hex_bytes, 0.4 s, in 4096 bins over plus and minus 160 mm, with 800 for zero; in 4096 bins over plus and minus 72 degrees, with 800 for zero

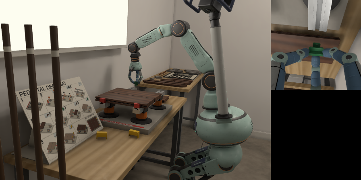R 25 337 1794, 11 98 13, -69 -2 73, 15, tips 0 -23 146, 19 12 146, -1 0 143. Base. Camera 499, 1 22 98, 100 -5 0

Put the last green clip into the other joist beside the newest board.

8257DC8667FD7FB7E9FFC80080080080F7F08007F280180E800800800
